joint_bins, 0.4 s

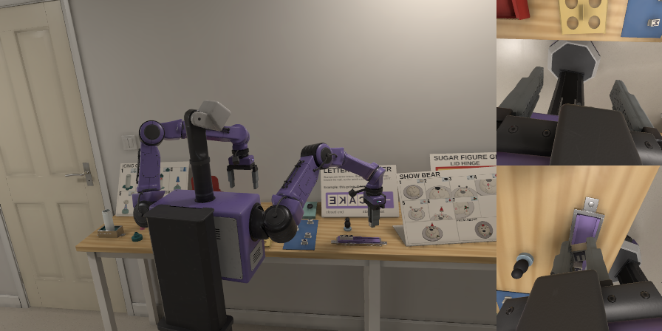R joints 128 12 -28 70 37 -71 43, 558 -487 94, -1 1 -100, -85 -52 0, 21. L joints 161 9 51 100 6 -90 81, 384 7 296, 0 0 -100, 0 -100 0, 94. Torso joints 696. Base. Camera -1015 -634 837, 88 38 -29, 37 -92 -9

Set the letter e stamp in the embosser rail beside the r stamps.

105 141 126 112 136 137 158 0 128 129 128 129 128 128 128 255 128 128 128 128
